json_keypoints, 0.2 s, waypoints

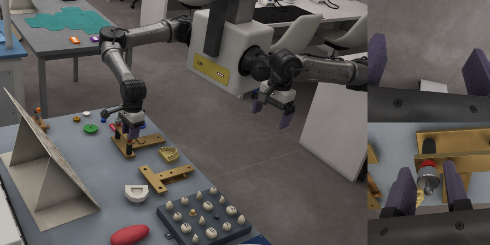R 529 45 109, 0 1 -100, -8 -100 -1, 35. L 333 474 346, 0 0 -100, 0 -100 0, 94. Base. Camera 1318 1039 948, -63 -58 -52, -73 67 13
{"right": {"points": [528.5, 44.3, 229.1, 531.1, 72.5, 109.3, 526.5, 17.5, 108.9]}, "left": {"points": [333.0, 474.0, 466.0, 332.9, 417.0, 346.0, 332.9, 531.0, 346.0]}, "base": [0.0, 0.0, 0.000]}

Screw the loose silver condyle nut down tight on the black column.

{"right": {"points": [528.5, 44.2, 229.1, 529.8, 55.0, 109.2, 527.9, 34.9, 109.0]}, "left": {"points": [332.9, 474.0, 466.0, 332.9, 417.0, 346.0, 332.8, 531.0, 346.0]}, "base": [0.1, 0.2, 0.000]}
